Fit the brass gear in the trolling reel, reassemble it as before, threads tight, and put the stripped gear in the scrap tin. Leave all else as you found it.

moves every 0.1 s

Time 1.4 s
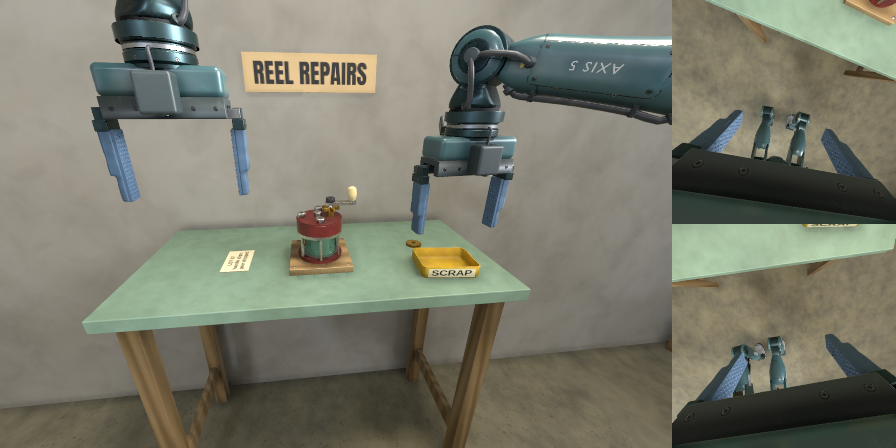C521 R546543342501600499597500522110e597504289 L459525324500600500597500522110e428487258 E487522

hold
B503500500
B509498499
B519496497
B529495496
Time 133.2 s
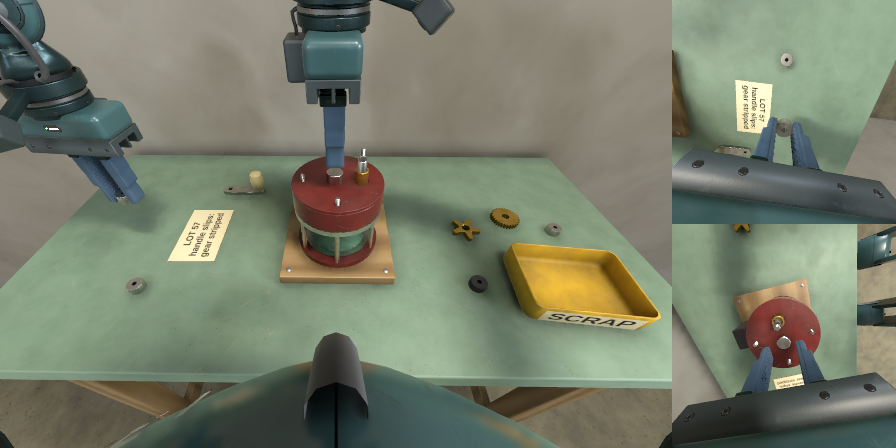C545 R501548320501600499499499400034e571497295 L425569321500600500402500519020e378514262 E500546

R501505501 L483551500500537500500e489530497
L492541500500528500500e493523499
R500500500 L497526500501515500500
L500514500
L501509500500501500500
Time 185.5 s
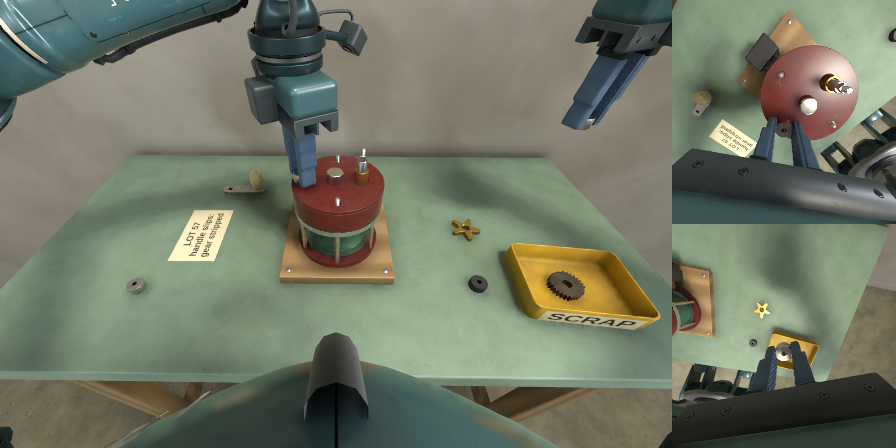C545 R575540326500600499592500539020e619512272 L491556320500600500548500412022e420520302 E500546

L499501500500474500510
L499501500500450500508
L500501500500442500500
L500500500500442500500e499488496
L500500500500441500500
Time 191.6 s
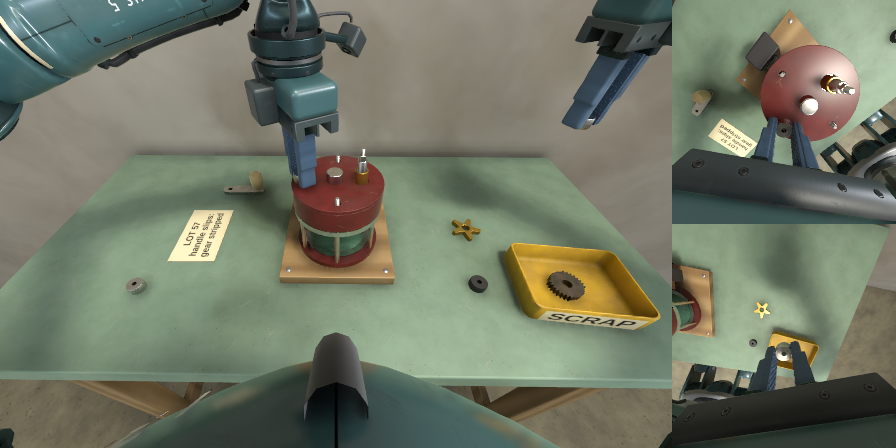C545 R575540326500600499592500539020e619511272 L491556320500600500549500413020e420521302 E500546

L500499500500500500500
L500499500500496500510
L500499500500475500500e500492498
L500500500500453500500e497482494
L500500499500444500500e497478492
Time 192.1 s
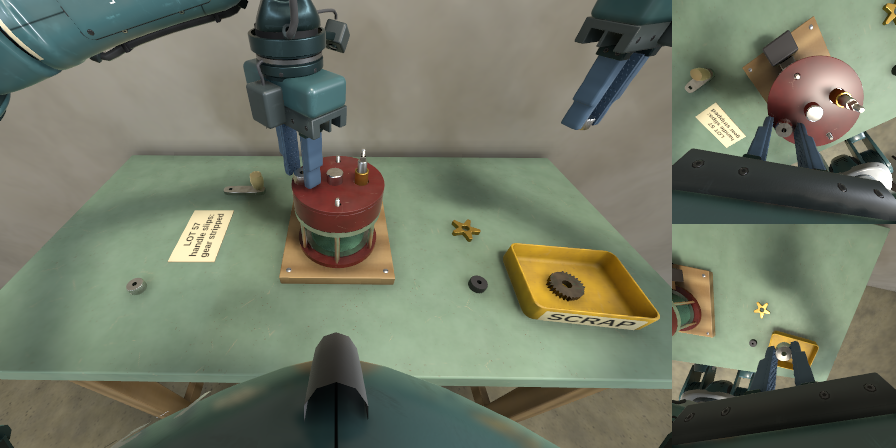C545 R575540326500600499592500539020e619512272 L491556320500600500570500429030e420517301 E500546

L500500499500442500500
L500500500500441500500e499487494
L499500500500442500500
L500500500500442499500
L500500500500442499500e499488495
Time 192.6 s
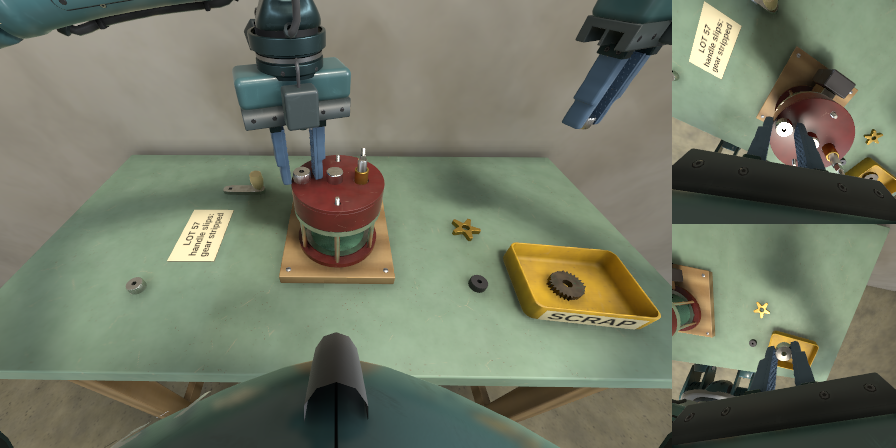C545 R575540326500600499592500539020e619511272 L490556320500600500595500530030e419510298 E500546

L500500500500441500500
L500499500500441500500
L500500500500442500500e501487493
L500500500500442500500
L500500500500442500500
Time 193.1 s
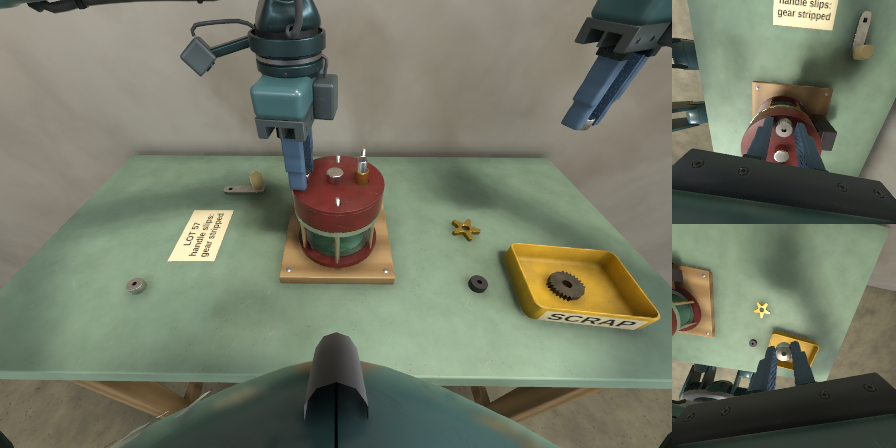C545 R575540326500600499592500539020e619512272 L490556320500600500504500600030e420503295 E500546

L500500500500442500500
L500500500500441500500
L500500500500442500500
L501500500500442500500
L500500500500445500500
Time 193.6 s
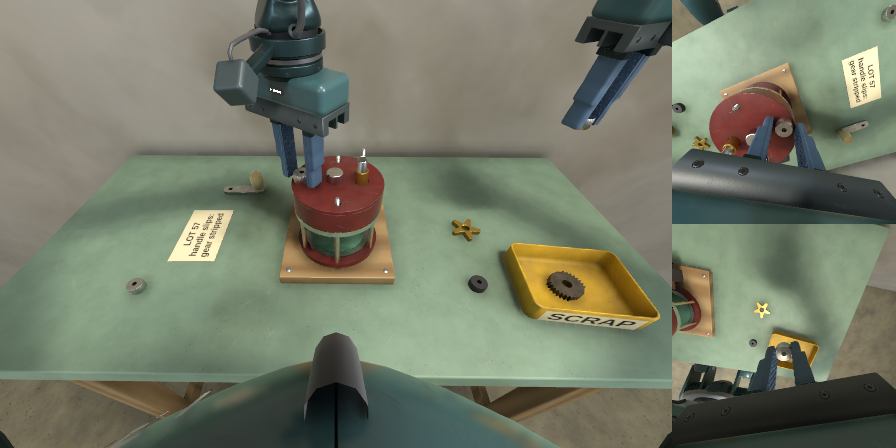C545 R575540326500600499592500539020e619512272 L491556320500600499412500548030e422496291 E500546

L500499500501466500500
hold
L500500500500499500500
hold
L500500500500504500482
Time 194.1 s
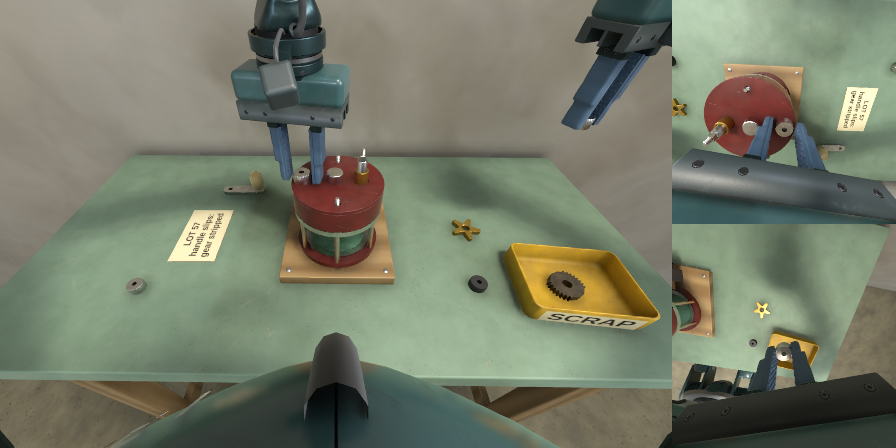C545 R575540326500600499592500539020e619512272 L491556320500600500402500519030e422494290 E500546

L500500500500524500500
L500501500500545500500e497510506
L500501501500555500500
L500501501500557500500
L500501501500557500491
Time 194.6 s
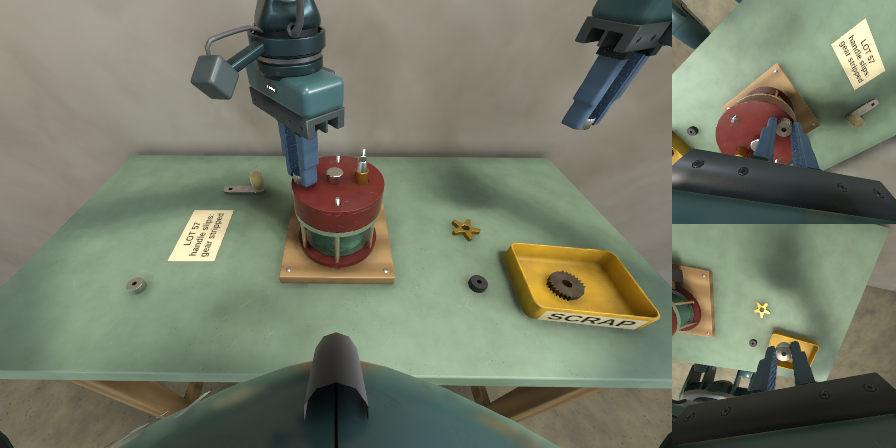C545 R575540326500600499592500539020e619512272 L490556320500600500436500577021e420500293 E500546

L500501501500557500500e498513507
L500501501500557500500
L500501501500557500500
L500501501500557500500e499512506
L500501501500558500500
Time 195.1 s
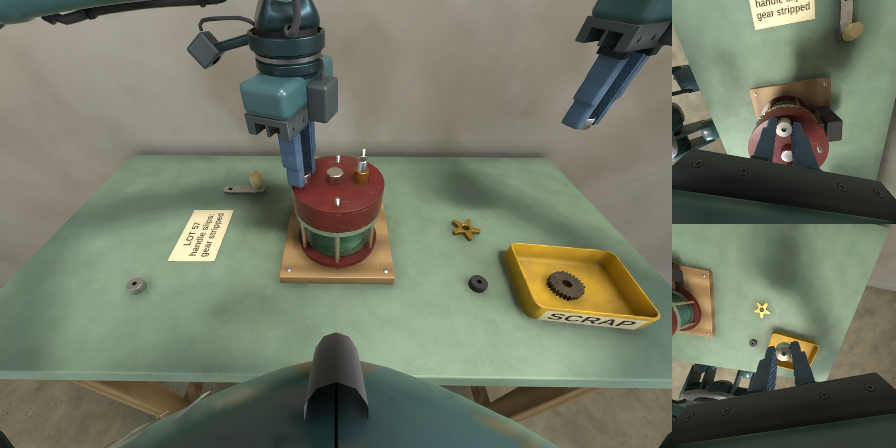C545 R575540326500600499592500539020e619512272 L491556320500600500547500588021e419507297 E500546

L500501501500558500500
L500501500500558500500
L500501500500558500500e501509504
L500501500500558500500
L500501500500558500500
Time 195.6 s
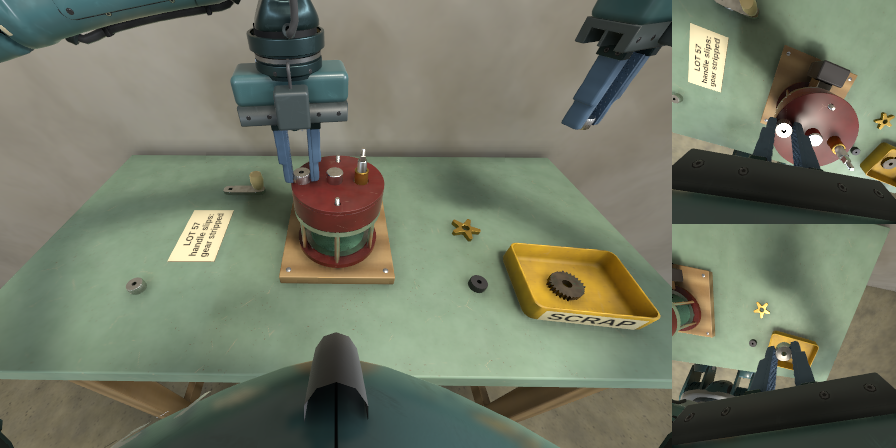C545 R575540326500600499592500539020e619512272 L490556320500600500600500500022e419513299 E500546

L500501500500555500500
L500501500500534500500
L500500500500511500500
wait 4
L499500499
hold
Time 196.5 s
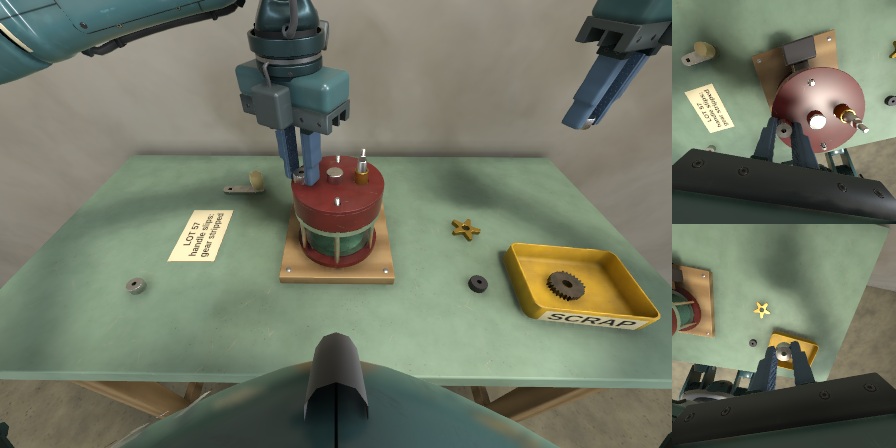C545 R575540326500600499592500539020e619511272 L491556320500600500587499450021e419517301 E500546

hold
L500500499500516500500
L500500499500529500500e501502501
L500500500500522500500
L500500500500509500500
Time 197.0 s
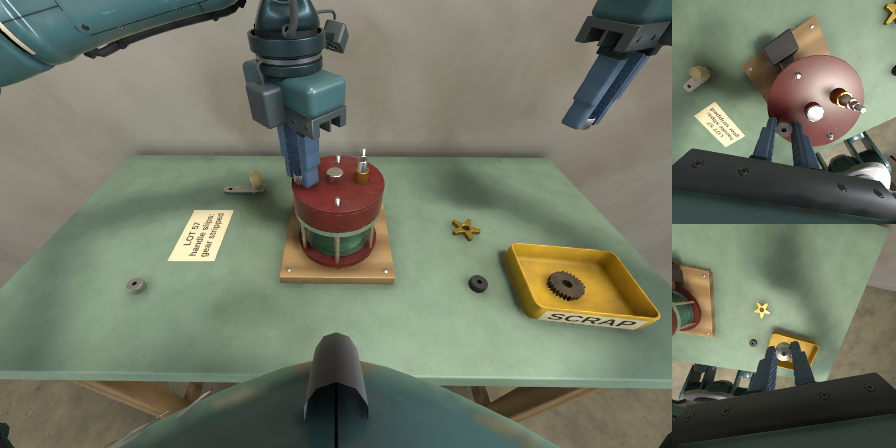C545 R575540326500600499592500539020e619511272 L491556320500600500570500429022e420517301 E500546

hold
hold
L500500500500501500510
L500500500500501500508
hold
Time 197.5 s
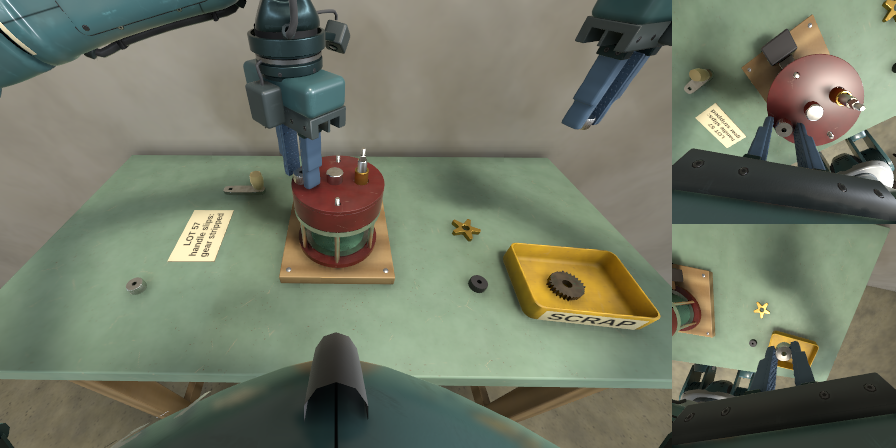C545 R575540326500600499592500539020e619511272 L491556320500600500569500428030e420517301 E500546

hold
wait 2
R497500500 L500498500
R483500502500498500500 L500487500
R466500503500495500500 L499476499500498500500
R450500504500493500500 L492476497500487500500e495480491
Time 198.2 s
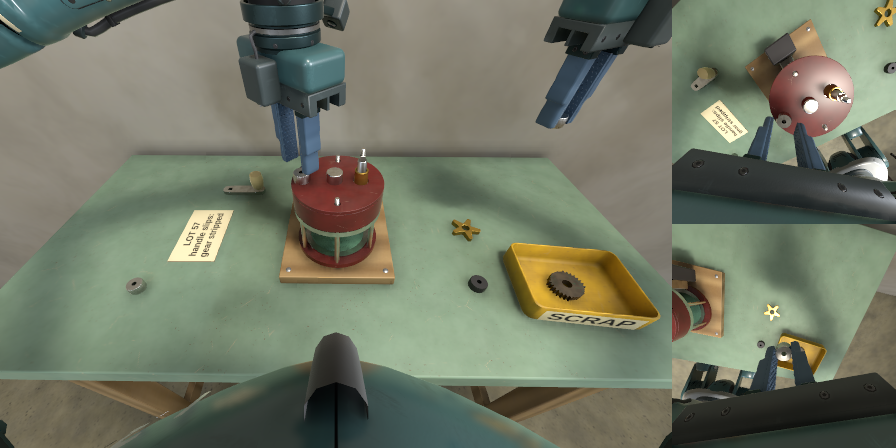C545 R565540327501600499590500544020e616510275 L490549320500600499572499430030e420515300 E500546

R440502505500491500500 L484482495500475500500e486476485
R436503505500490500500 L472487492500463500500e475482481
R436503506500491500500 L464492488500453500500e467489478
R436504506500491501500 L460497486500449500500e464494476
R436505505500490501500 L460500486500449500500e464497475
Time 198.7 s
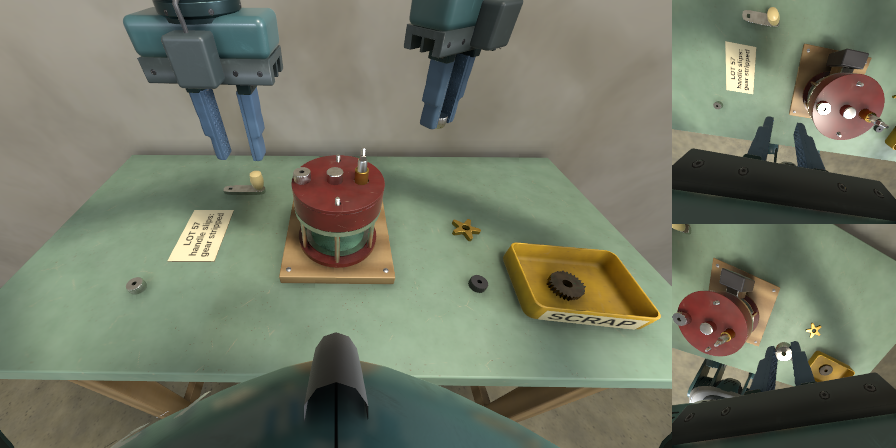C545 R530542330501600499581500559020e594504291 L473544314500600500600500503030e406506290 E500546

R437507505500490500500 L460503487500449500500e465500473
R439511505501491500500 L459506487499448500500e466503471
R449515505501493501500 L460510487499448500500e468506471
R463518503500494501500 L462512487500448500500e470509471
R482517502 L463515487500448501500e471512470
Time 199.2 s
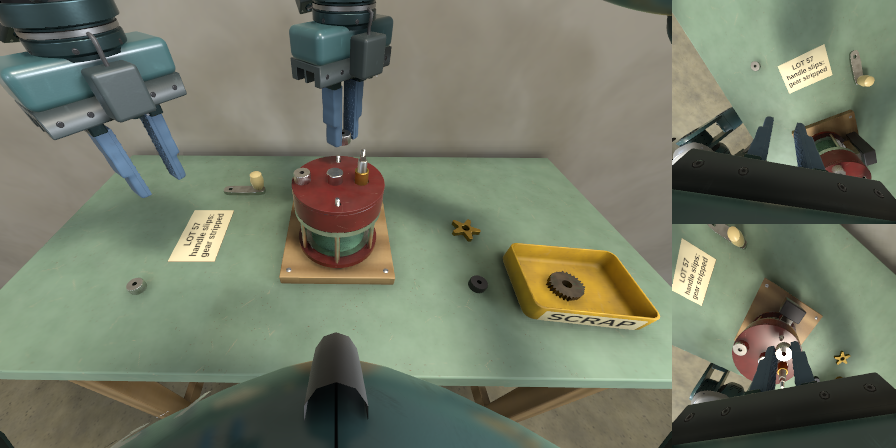C545 R502550331501600499571500570020e570504300 L451549307500600500552500585030e387509273 E500546

R495514501 L464519488499449501500e474515471
R501508500 L466523489500449500500e476518471
R501502500 L469527490500448500500e479519472
L473531491500448500500
L477534492500448500500
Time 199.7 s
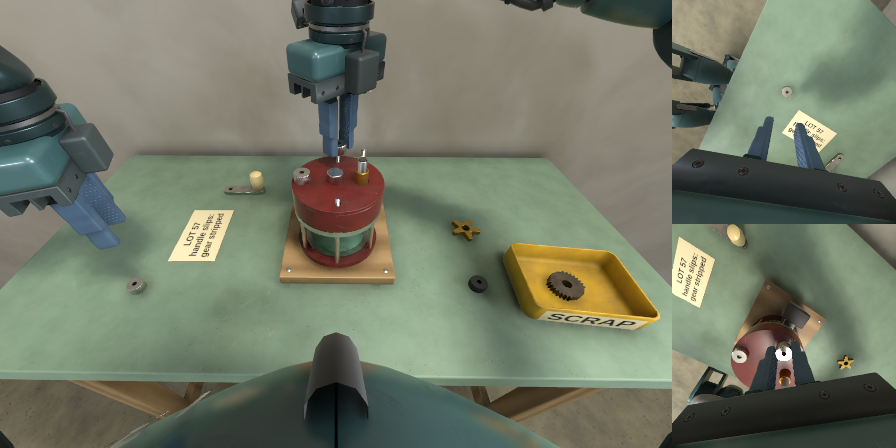C545 R502553332501600499571500570020e570506301 L434564301500600500458500591030e375519258 E500546

L482536494500449500500
L487537496499450501500
L493532498500459500500
L497526499500469500500
L499517500500483500500
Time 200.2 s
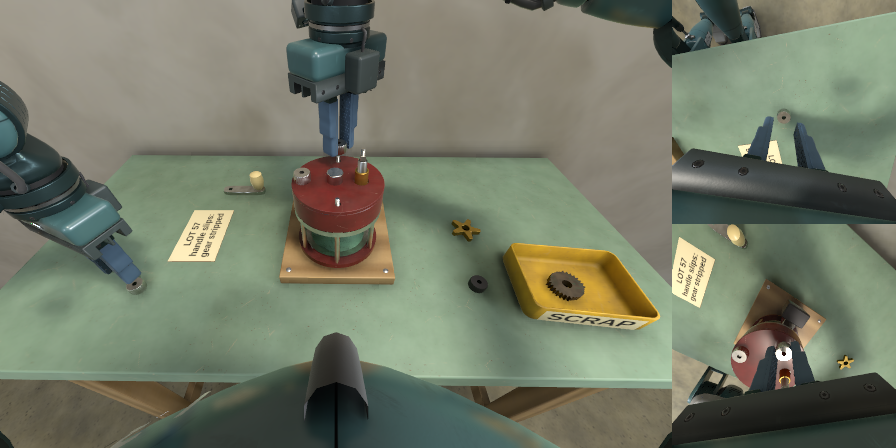C545 R502552332501600499571500570020e570506301 L429581299500600500407500536030e371529251 E500546

L500511500
hold
L500501500500500500500
hold
hold
R500505500
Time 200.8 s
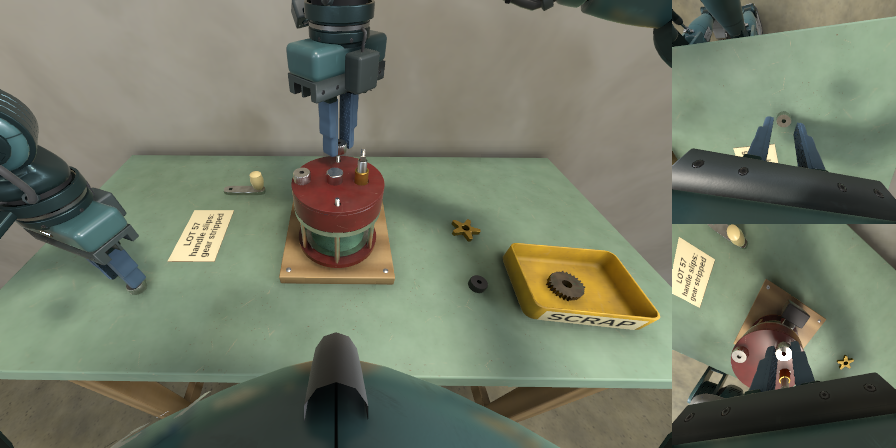C545 R502553332501600499571500570020e570506301 L429583299500600500406500535030e370530251 E500546

R500509501
R500507501
hold
hold
R500502500 L501509500
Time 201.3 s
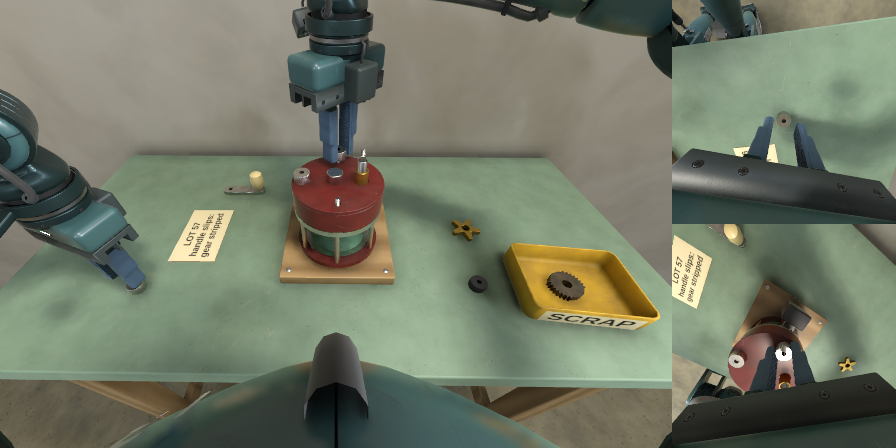C545 R502555332501600499571500570020e570507301 L429583299500600500406500535030e370530251 E500546

R500504500500504500500 L501517500
R500503500500525500500 L500516500
R500502501500547500500e499490495 L500511500
R500502501500556500500 L500506500
R500502501501558500500
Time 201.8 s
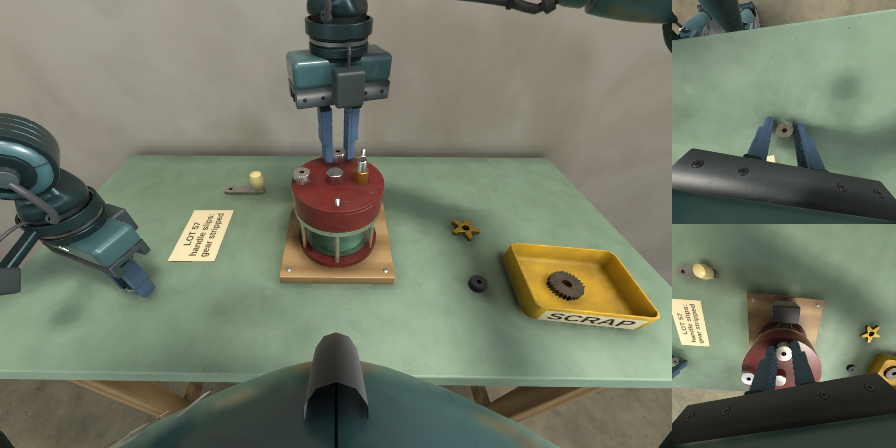C545 R502556332500600499598500519020e570504300 L429590299500600500406500535030e370531252 E500546

R500502501500558500500e497488494
R500502501500559500500
R500502501500559499500
R500502501500558500500e495487493
R500502501501558500500
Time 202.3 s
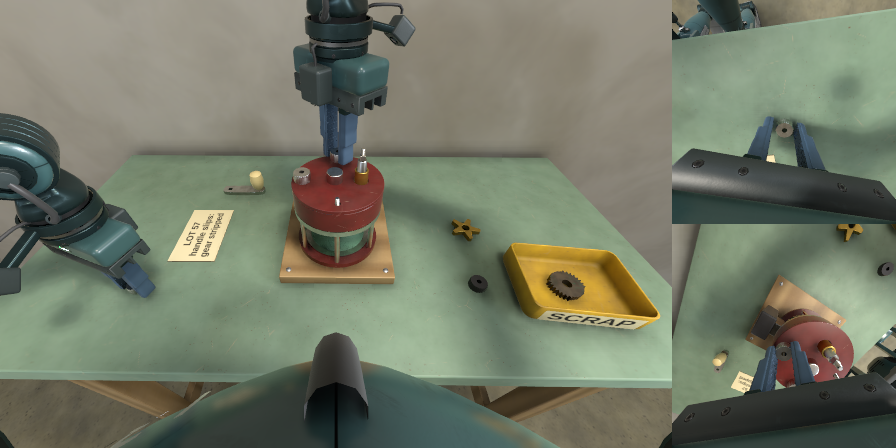C545 R502556332500600499561499420020e568498296 L429590299500600500406500535030e370531252 E500546

R500502501500559499500
R500502501500559500500
R500502501501558500500e492485490
R500502501500558499500
R500502501500559500500
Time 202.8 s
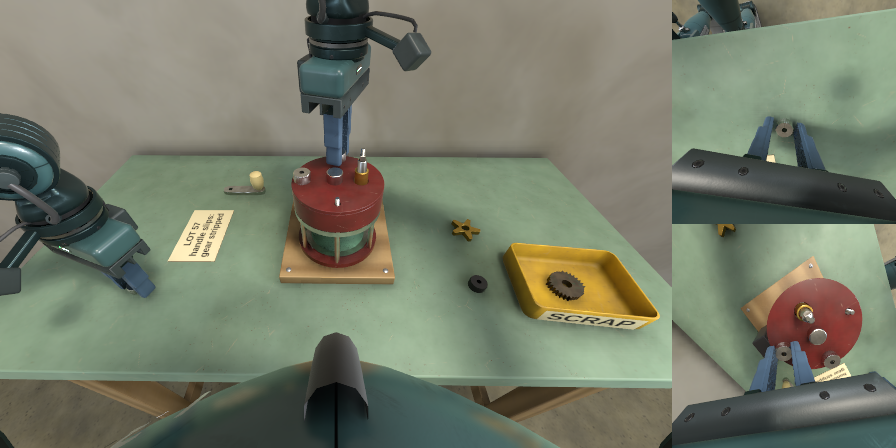C545 R502556332500600499455499410020e564491292 L429590299500600500406500535030e370531252 E500546

R500502501501559500500e489485488
R500502501500559499500
R500501501500558499500
R501501501500558500500e491492492
R501501501501558500500e495495495
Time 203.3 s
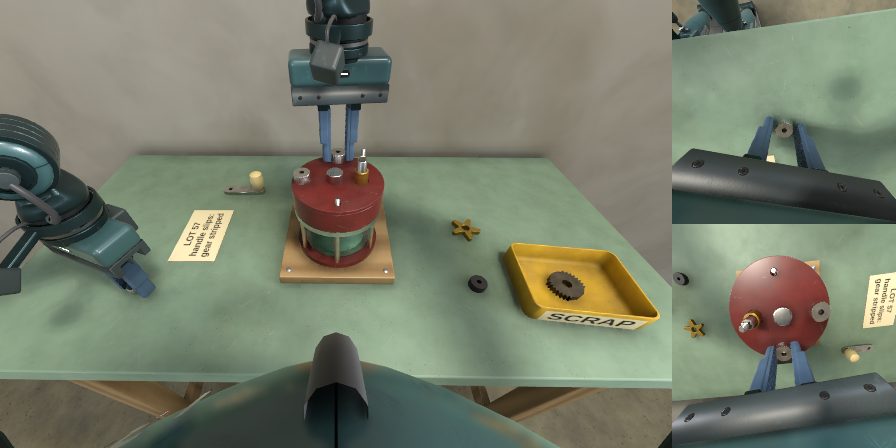C545 R502556332500600499400500501020e559484286 L429590299500600500406500535030e370531252 E500546

R501501501501559499500e497498498
R501501501500559499500e498499499
R501501501500559500500e498499499
R501501501500558500500e500500500
R501501501500558499500e496498498
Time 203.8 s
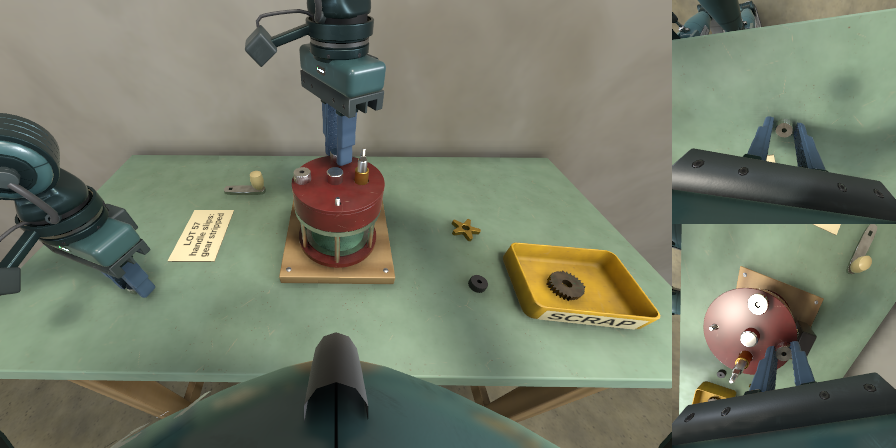C545 R503556332500600499456501590020e559483285 L429590299500600500406500535030e370531252 E500546

R501501501500559499500
R501501501500555500500
R501501501500534500500
hold
hold
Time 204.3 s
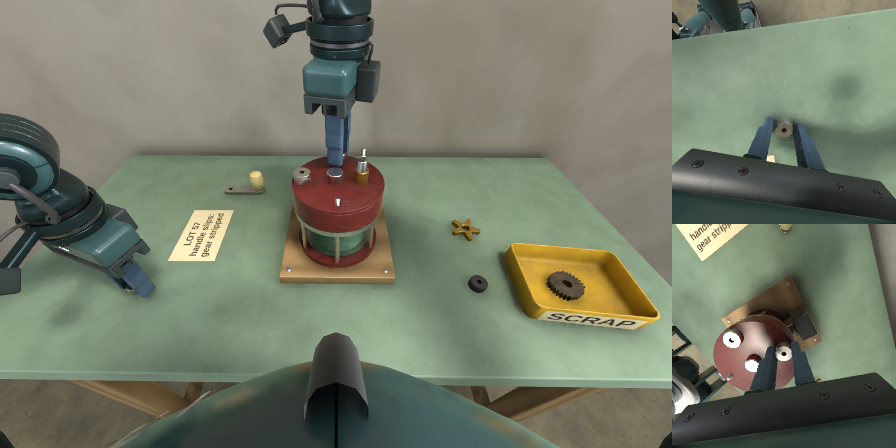C545 R503556332500600499529501596020e554480282 L429590299500600500406500535030e370531252 E500546

hold
hold
hold
L500500501
hold
hold
hold
R500500500500500500500
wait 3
R501501501500475499510 L500500500500500500470
R501501501500450499500e519515517
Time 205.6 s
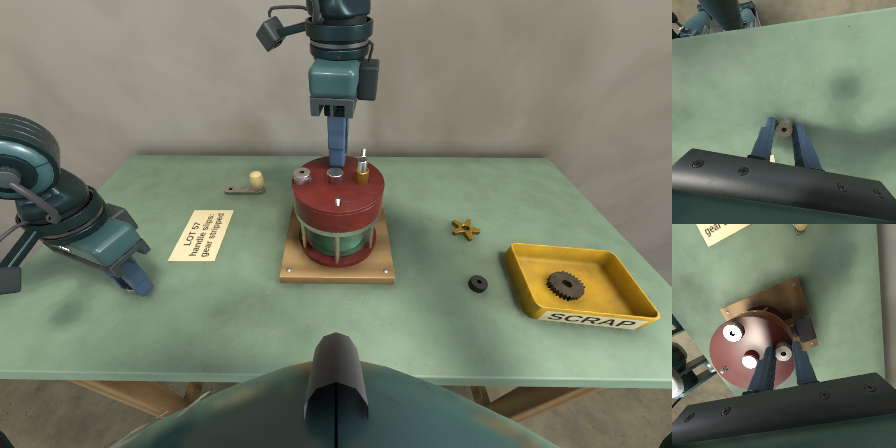C545 R503556332501600499504501600028e555481283 L429590299500600500406500535023e370531252 E500546

R500501500500442500500
R500500500500442500500
R499500500500442500500
R500500500500442500500
R500500500500441500500
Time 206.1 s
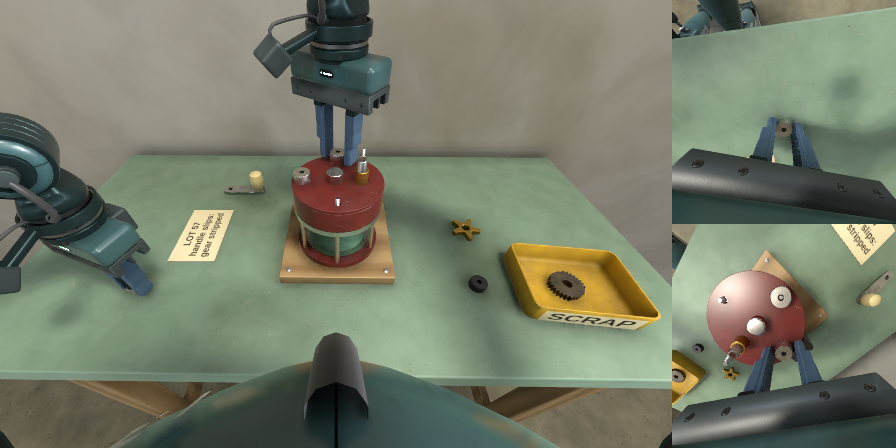C545 R503556332501600500412501548030e564490291 L429590299500600500406500535022e370531252 E500546

R500500500499442500500 L500499500
R500500500499442500500 L500495500
R500500500500441500500 L501487500500498500500
R500500500500441500500e505510506 L500472501500487500500
R500500500500442500500 L500459501500474501500
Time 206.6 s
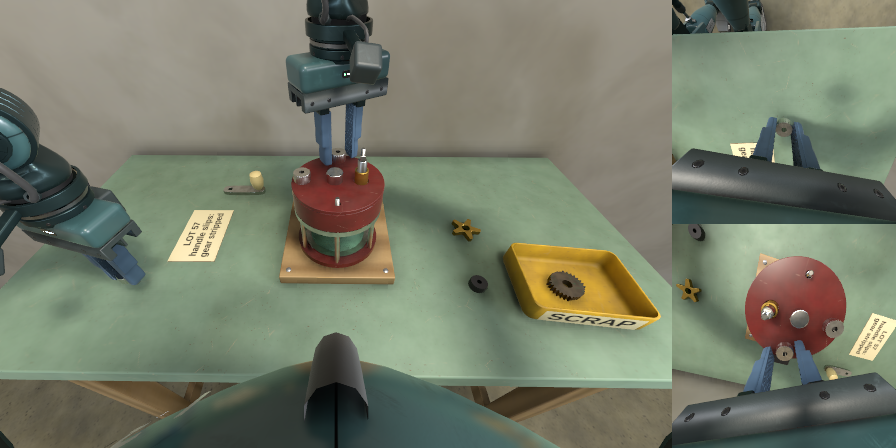C545 R502556332501600499418500442030e568497296 L429581300500600500402500521022e371530252 E500546

R500500500500442500500 L501452501500460501500
R500501500500442500500 L501449503500450500500
R500500500500442500500e502508504 L501449504499447500500e506478506
R500500499500441500500 L501449506499445500500e509473507
R500500500500441500500 L502450509500445500500e511473508
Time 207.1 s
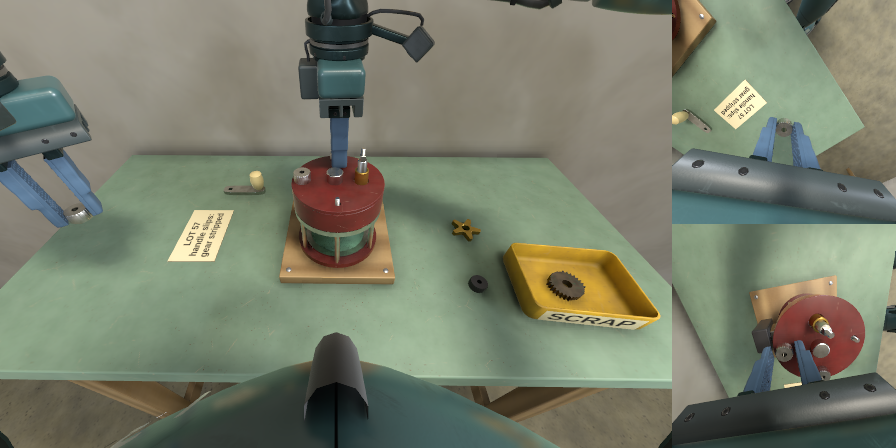C545 R502556332501600500516500401030e570503299 L429553302500600500426500432022e374519255 E500546

R500501500499442500500 L503454512500447500500e512474509
R500500500499442500500 L502466514500455500500e512478509
R500500500500441500500 L502480514500466500500
R500500500500442500500e501507503 L502492509500482500500
R499500500500442500500
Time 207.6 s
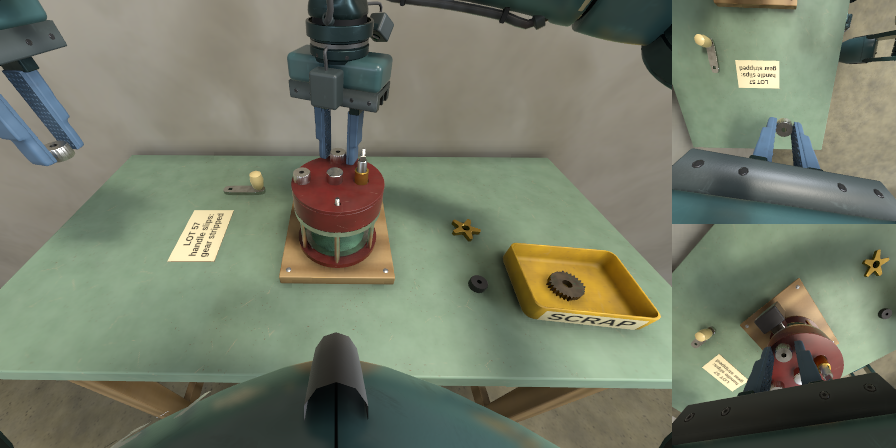C545 R502556332500600499592499460030e571509302 L431539308500600499479499402022e379509259 E500546

R499500500500441500500 L500500500
R500500500500442500500
R500500500500442500500 L500500500500500500500
R500500500500446500500
R500500500500466499500
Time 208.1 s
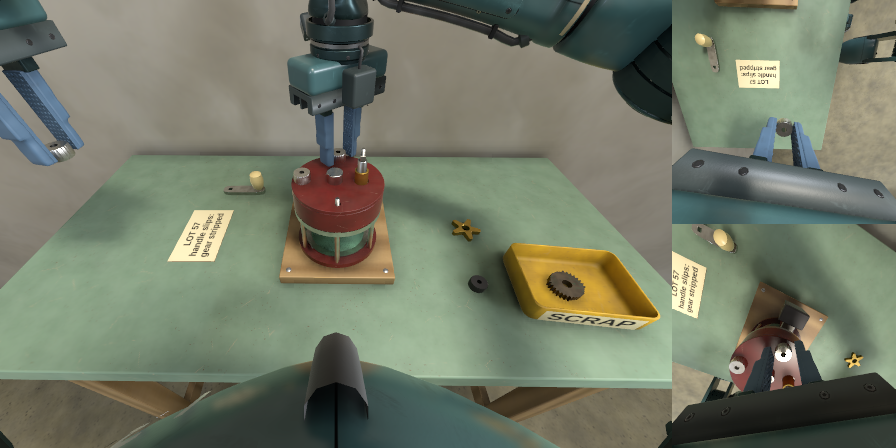C545 R502556332500600499574500567030e571514304 L431539308500600500479500402022e379509259 E500546

R500500500500488499500
R500500500500498500500
R500500500e502496498
hold
hold
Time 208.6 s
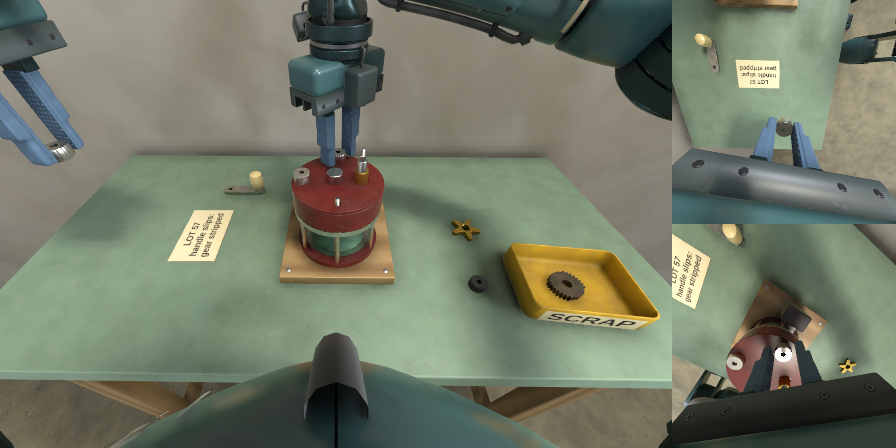C545 R502556332501600500571500570030e571514304 L431539308500600500479500402022e379509259 E500546

R500500499500525500470
R500500499500550500500
R500500499500558500500
R500500500500558500500
R500500500500558500500e500488495
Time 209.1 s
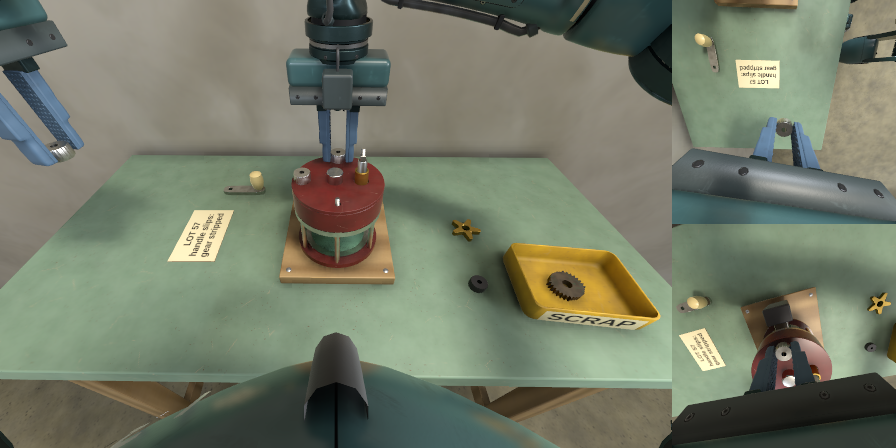C545 R502556332501600499600499497020e571511303 L431540308500600500479500402022e379509259 E500546

R500500500500558500500
R500500500500559500500
R500500500500559500500
R500500500500558500500
R500500500500558500500e498487494
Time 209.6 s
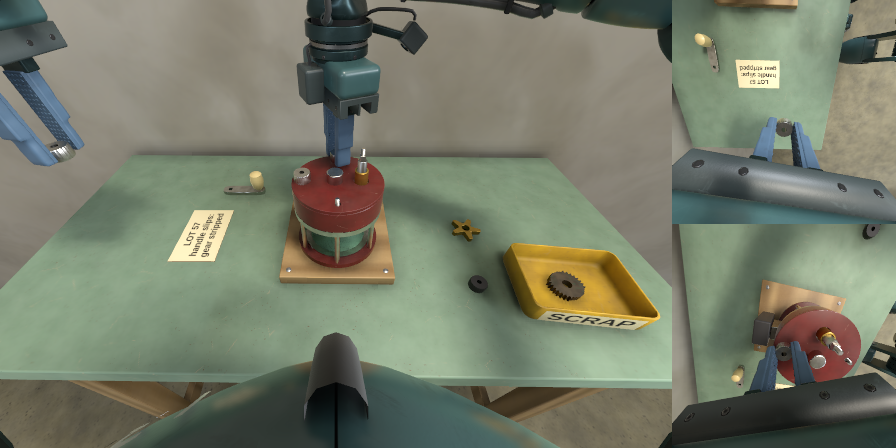C545 R502556332501600499531499405020e570506300 L431540308500600500479500402022e379509259 E500546

R500500500500559500500
R500500500500559500500
R500500500500558500500
R500500500500558499500e495486492
R500500499500558499500
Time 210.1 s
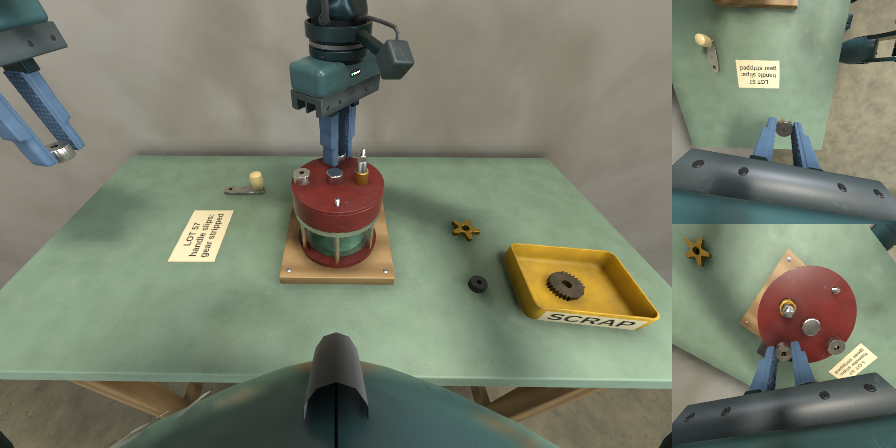C545 R502556332501600499428500430020e568499297 L431540308500600500479500402022e379509259 E500546

R500500499500558500500
R500500499500558500500
R500500499500559499500e492485490
R500500499500559499500
R500500499500558500500
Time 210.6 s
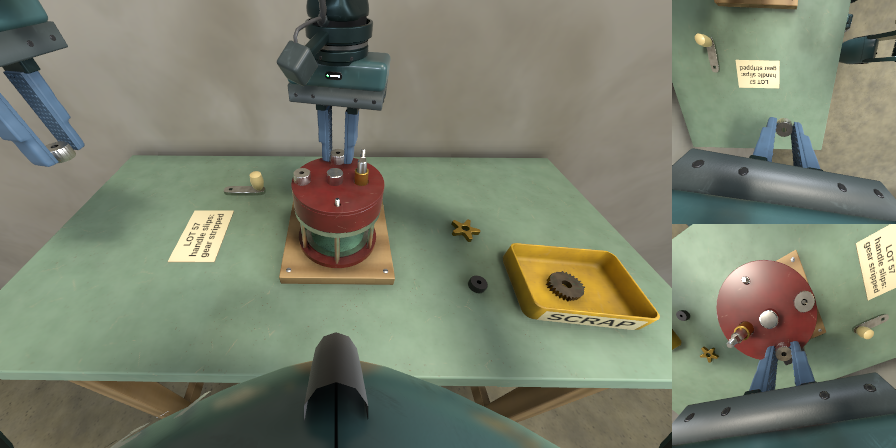C545 R502557332500600499406501534020e565491292 L431540308500600500479500402022e379509259 E500546

R500500499500558500500
R500500499500559499500e487485487
R500500499500558499500
R500500499500558500500
R500500500500558500500
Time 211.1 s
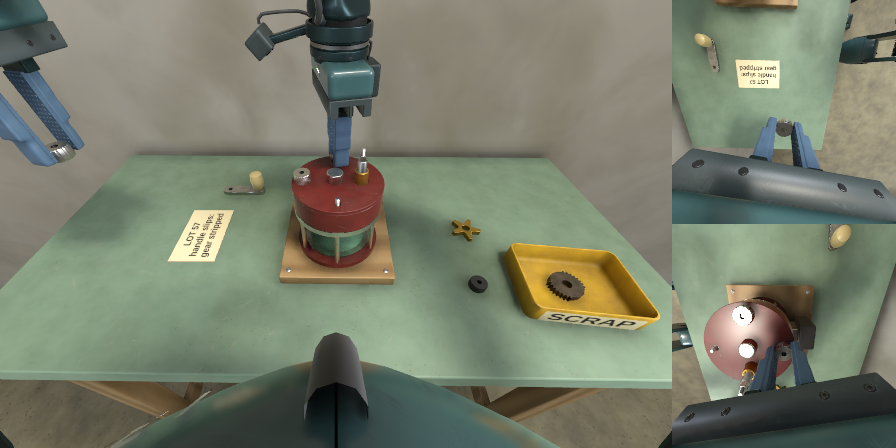C545 R503557332500600499488501599020e559484286 L431540308500600500479500402022e379509259 E500546

R500500500500555500500
R500500500500534500500
hold
R500500500500502500500
hold
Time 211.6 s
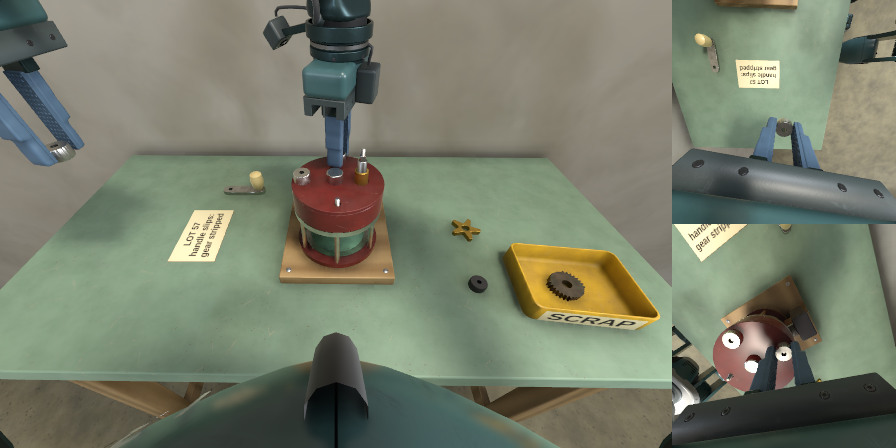C545 R503557332500600499530501595020e556481282 L431540308500600500479500402022e379509259 E500546

hold
R500500500500475500510
R500500500500450499500
R500500500500442500500e512511511
R500500500500442500500
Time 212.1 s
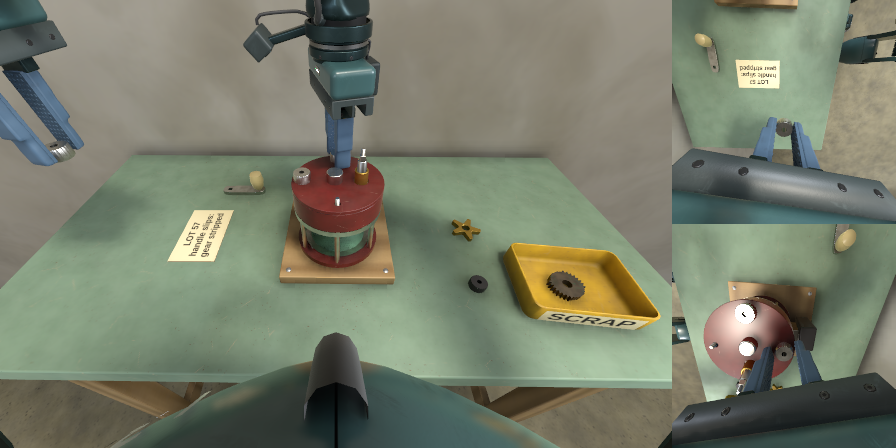C545 R503556332501600499461501592030e559484286 L431539308500600500479500402022e379509259 E500546

R500500500500441500500
R500500500500441500500
R500500500500442500500
R500500500500442500500
R500501500500442500500e506512509
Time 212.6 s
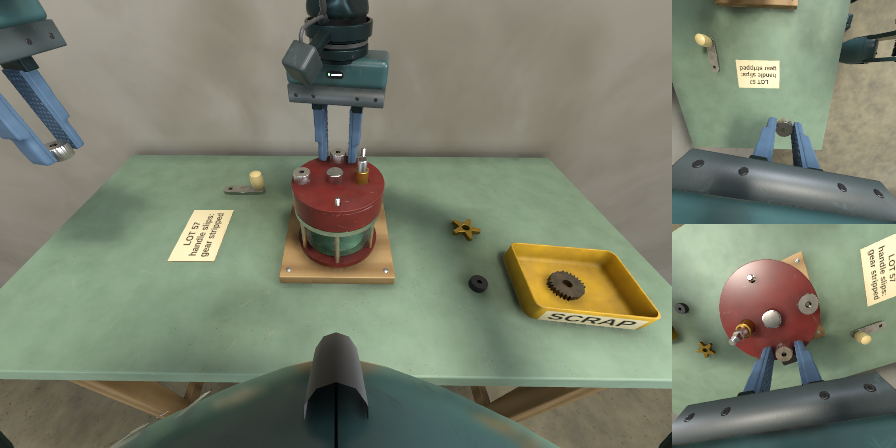C545 R502556332501600499400501505030e566492293 L431539308500600500479500402022e379509259 E500546

R500501500500442500500
R499500499500441500500
R500500500500442500500
R501500500500442500500
R500500500500442500500e503510506
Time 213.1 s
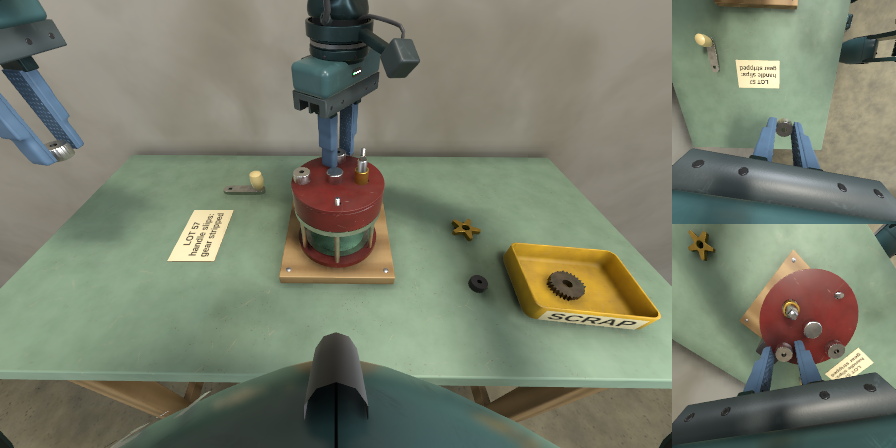C545 R502556331500600499451500413030e569499297 L431539308500600500479500402022e379509259 E500546

R499500500500442500500
R500500500500442500500
R500501500500441500500
R500500500500441499500
R500500500500442499500e500508504
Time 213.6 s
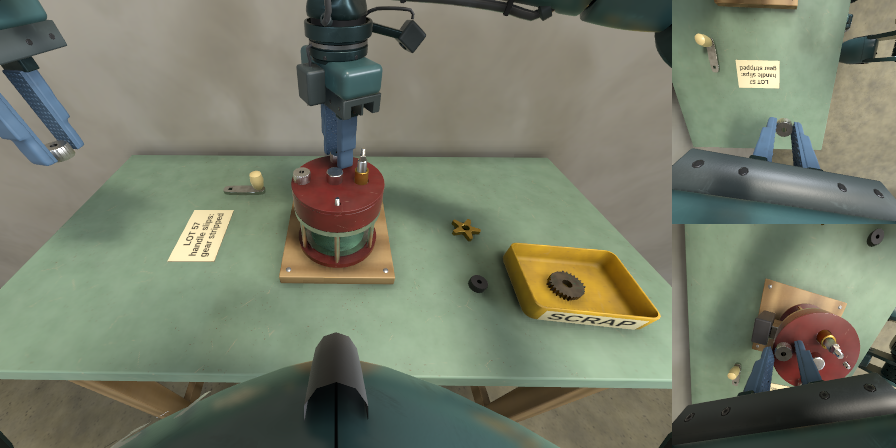C545 R502556332501600500557499418030e570506301 L431539308500600500479500402022e379509259 E500546

R500500500499442500500
R500500500499442500500
R500500500500442500500
R500500500500441500500e500508503
R500500500500441500500
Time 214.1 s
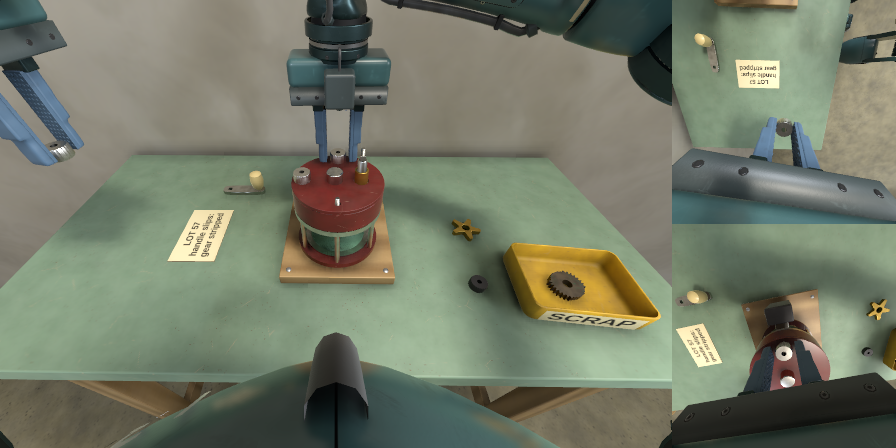C545 R502556332501600499600499503030e571511303 L431539308500600500479500402022e379509259 E500546

R500501500500441500500
R500501500500446500500
R500500500500466500500
hold
hold
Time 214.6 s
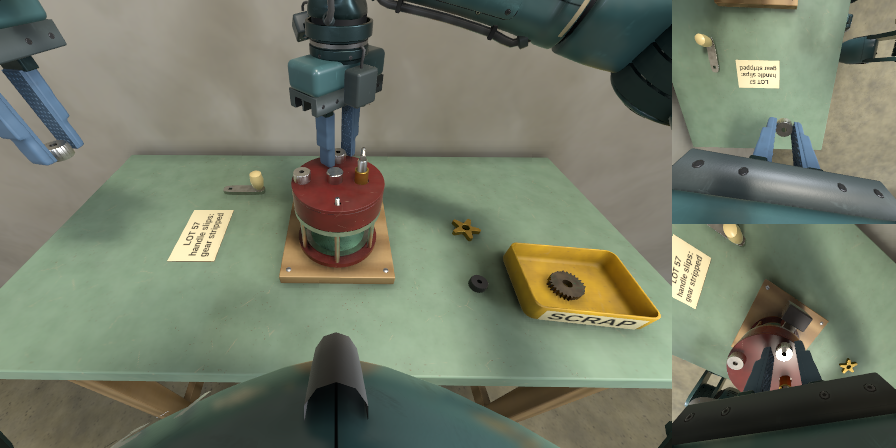C545 R502556332500600500571500570030e571515304 L431539308500600500479500402022e379509259 E500546

hold
R500500500500525500470e499493498
R500500500500549500500
R500500500500558500500
R500500500500558500500
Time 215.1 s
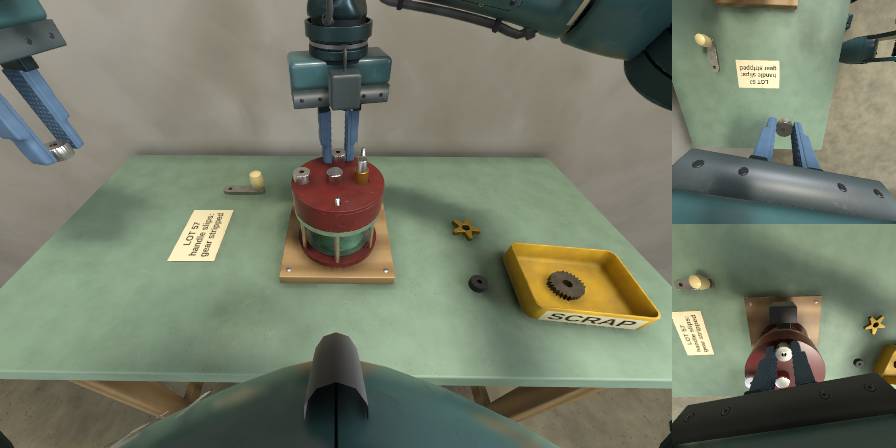C545 R502556332501600500600499508020e571512303 L431539308500600500479500402022e379509259 E500546

R500500500500558500500e499489496
R500500500500559500500
R500500500500559500500
R500500500500558500500
R500500500500558500500e498488495
